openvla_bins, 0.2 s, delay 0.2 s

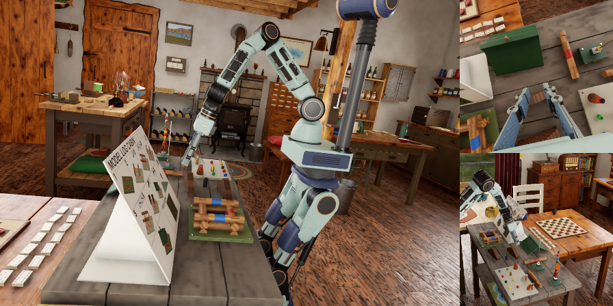R -167 22 1247, -45 88 17, -12 -25 96, 35. Base. Camera 457, 14 -96 -23

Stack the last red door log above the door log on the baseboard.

107 126 158 128 128 128 65 128 128 128
